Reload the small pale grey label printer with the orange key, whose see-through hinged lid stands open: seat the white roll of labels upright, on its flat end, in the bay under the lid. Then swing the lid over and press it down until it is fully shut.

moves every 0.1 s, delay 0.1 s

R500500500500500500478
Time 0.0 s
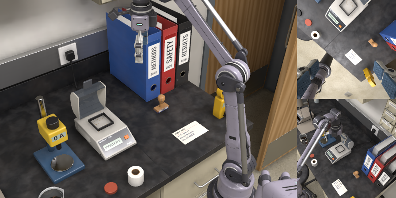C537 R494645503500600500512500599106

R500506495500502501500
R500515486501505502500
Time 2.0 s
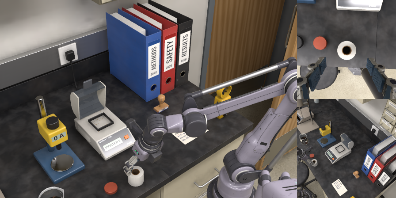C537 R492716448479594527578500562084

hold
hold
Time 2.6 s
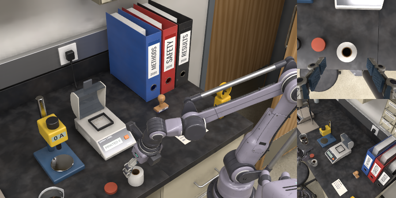C537 R491719449479594527579500561084

R493528509
R495523508
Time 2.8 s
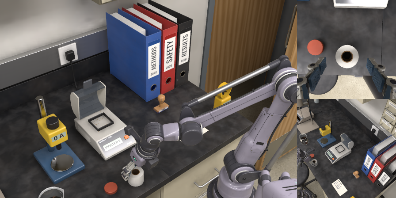C537 R490726451479594527579500561084

R496516506
R498508503
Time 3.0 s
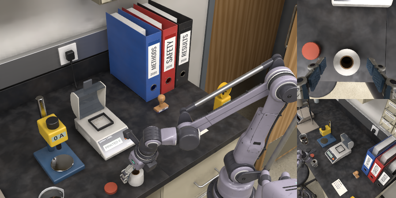C537 R489730452479594527579500561084

hold
hold
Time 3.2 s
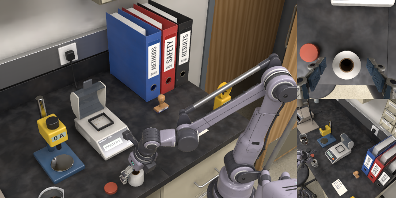C537 R488731453479594527579500561084

R500500500500500500460
R500500500500500500460
R500500500500500500460
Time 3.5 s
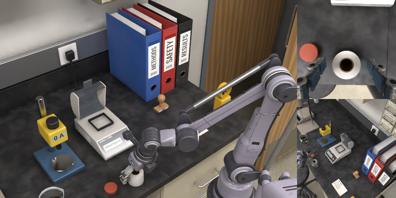C537 R488731453479594527579500561084

R500500500500500500470
hold
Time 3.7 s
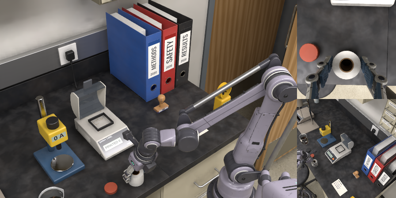C537 R488731453479594527579500561053

hold
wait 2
R498490503
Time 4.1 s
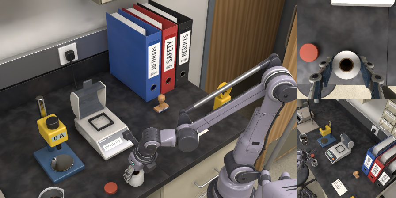C537 R488731453479594527579500561053

R496479506
R493469511
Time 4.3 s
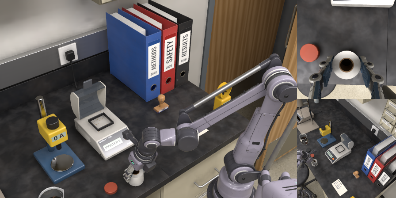C537 R488730453479594527579500562053

R489463516
R486463523
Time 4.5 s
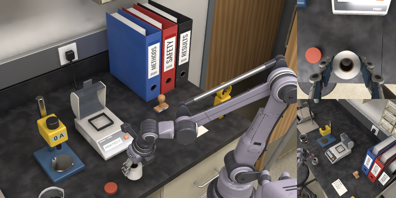C537 R487723456479594527579500562053

R483467529
R479474534
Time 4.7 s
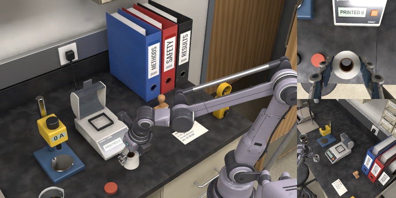C537 R484715460479594527579500562053

R476483538
R475491540
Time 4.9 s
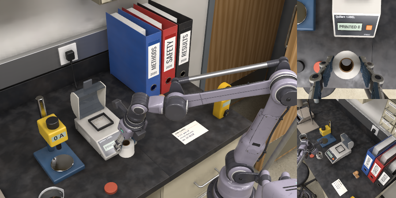C537 R479709468479594526579500562053

R475496541
R475499541
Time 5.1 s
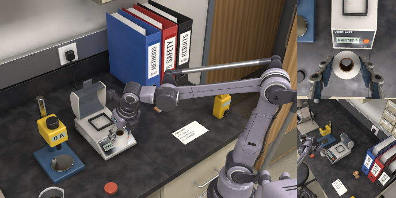C537 R474707476479594527579500562053

R475500541
R475500541
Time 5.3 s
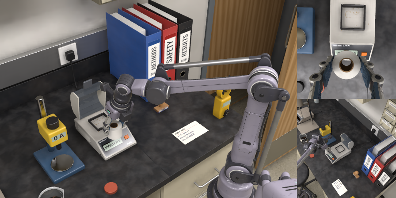C537 R468706486479594527579500562053

R475500541
R477502537
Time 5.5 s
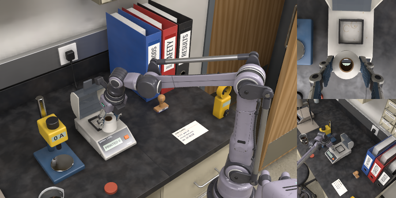C537 R463707495479594527579500562053

R481505530
R487509520
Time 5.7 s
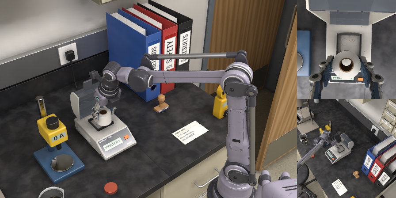C537 R458707503479594527579500562053

R493512511
R497508504
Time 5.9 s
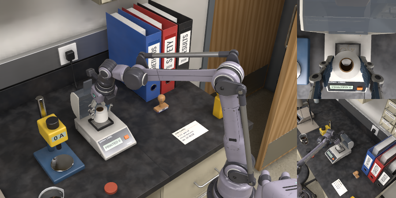C537 R455709508479594527579500562053

hold
R501500500
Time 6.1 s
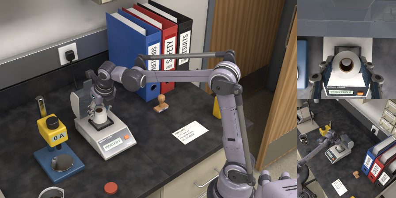C537 R454711509479594527579500561053

hold
hold
R500503502
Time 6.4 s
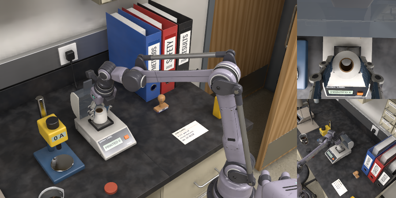C537 R454711509479594527579500561053

R501506503
R501508502
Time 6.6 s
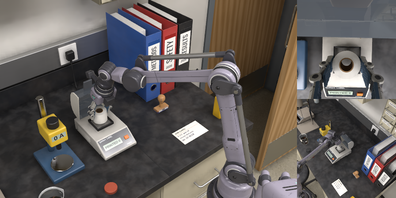C537 R454712510479594527579500561053

R500510501
R500509500
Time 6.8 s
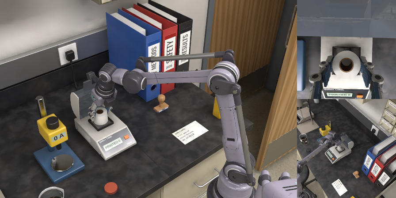C537 R454714510479594527579500562053

R500506500
R500504500
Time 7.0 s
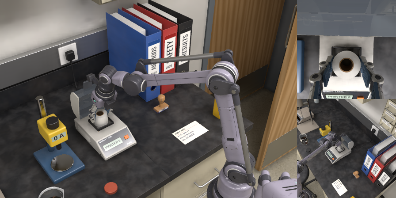C537 R454716510479594527579500561053

R500503500
hold
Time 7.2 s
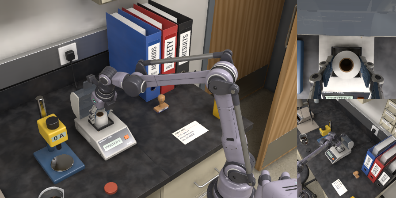C537 R454716510479594527579500561053

hold
R500500500
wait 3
R500500500500500500521
hold
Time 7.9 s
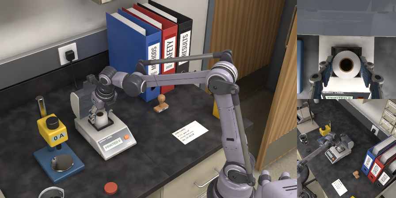C537 R454716510479594527579500561053

hold
hold
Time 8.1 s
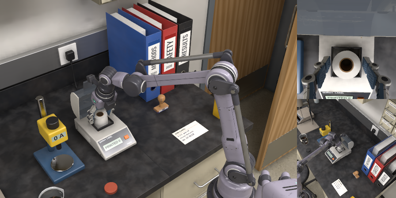C537 R454716510479594527579500561074

hold
hold
R500498500
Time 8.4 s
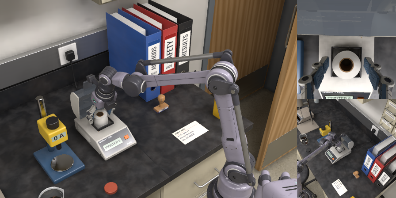C537 R454716510479594527579500561074

R501492499
R501484499
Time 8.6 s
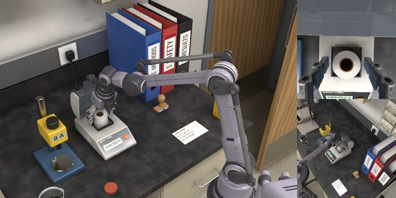C537 R454716510479594527579500561074

R501476498
R502476498
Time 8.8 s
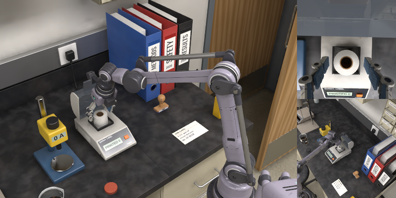C537 R455711510479594527579500561074

R501486499
hold
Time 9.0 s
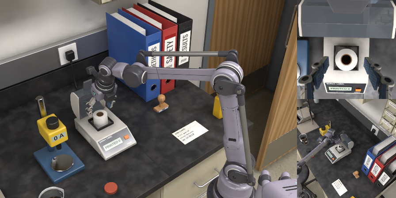C537 R455707509479594527579500561074

hold
R498489503500500500460
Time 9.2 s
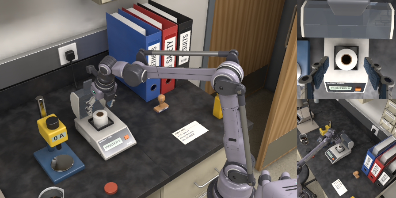C537 R455706509479594527579500561074

R496475506500500500460
R494463508500500500460
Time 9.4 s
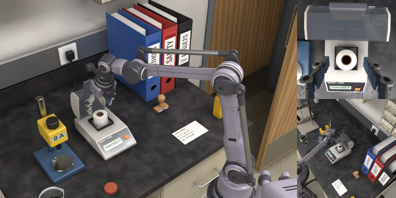C537 R454703510479594527579500561065

R492455510500500500460
R490451513500500500468
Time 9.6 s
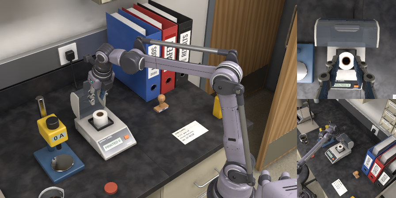C537 R453694512479594527579500562027

R488453515
R482465521
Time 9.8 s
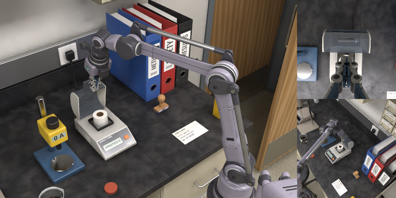C537 R451683515479594527579500561000

R477480527
R477497528
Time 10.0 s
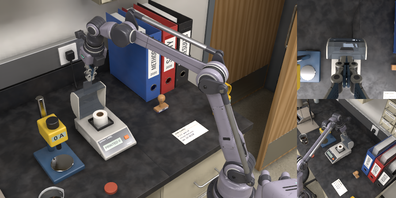C537 R446676520479594527579500562000

R481509524
R489517514
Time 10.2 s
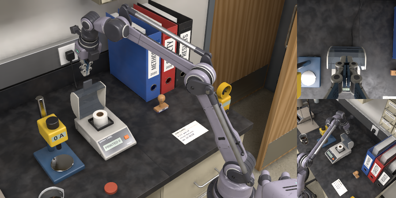C537 R442677526479594527579500562000

R497519503
R504514494
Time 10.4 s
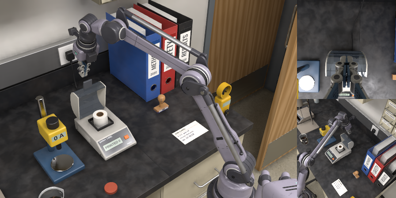C537 R440681528479594527579500562000

R510508488
R515504482
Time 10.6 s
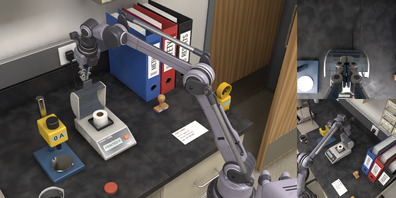C537 R441683526479594527579500562000

R518503477
R520505474
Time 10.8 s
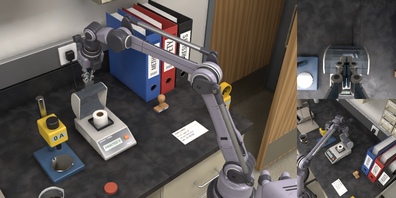C537 R445684522479594527579500562000

R520508473
R521512473
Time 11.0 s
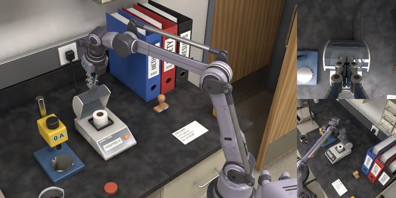C537 R449685516478594527579500562000

R520515474
R519518476
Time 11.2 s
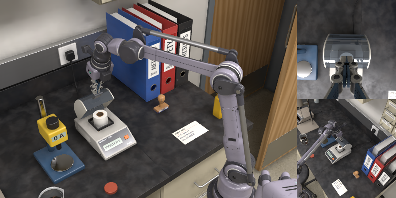C537 R454688510478594527579500562000

R518521478
R516524480
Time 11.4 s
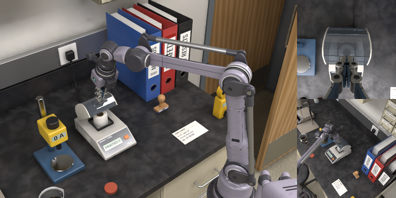C537 R458692505478594527579500562000

R514526482
R512525485
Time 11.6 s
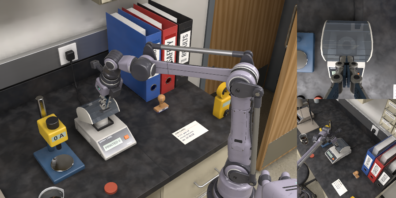C537 R461698501478594527579500562000

R509523488
R506519492
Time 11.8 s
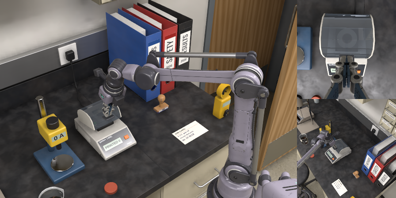C537 R464703498479594527579500562000

R504514495
R503510497
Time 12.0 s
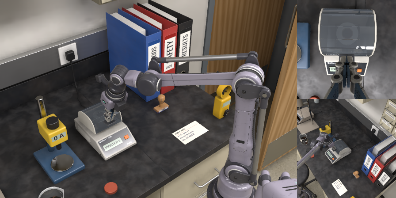C537 R465707496479594527579500562000

R502508498
R501506499
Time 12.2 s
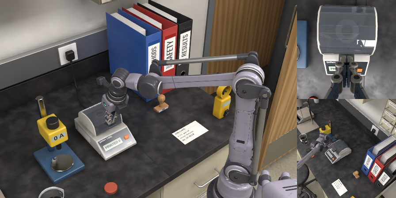C537 R465709496479594527579500562000

R500503499
R500502499
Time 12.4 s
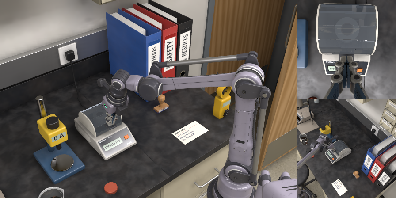C537 R466711496479594527579500562000

R500502499
R500502500
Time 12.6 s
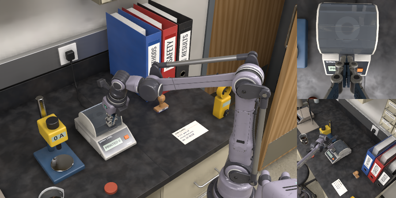C537 R466711495479594527579500562000

hold
R500501500
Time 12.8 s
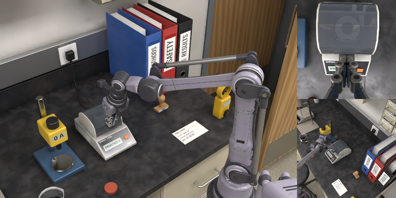C537 R466711495479594527579500562000

R500502500
R500503500
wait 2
R501495499500500500540
R502486498500500500540
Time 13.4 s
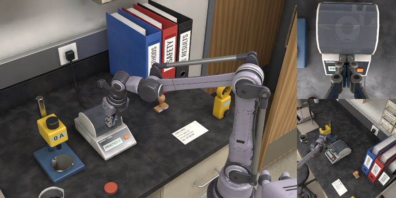C537 R466711495479594527579500562000

R503475496500500500540
R505468493500500500540
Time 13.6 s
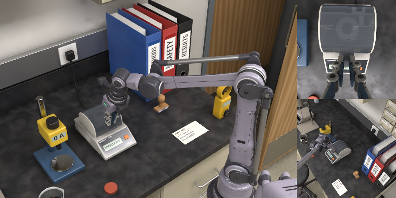C537 R466707495479594527579500562021

R507468491500500500540
R508472490500500500540
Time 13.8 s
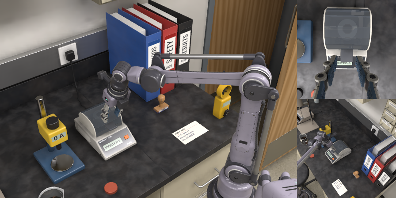C537 R467700493479594527579500562043

R508479491500500500540
R506485493500500500532
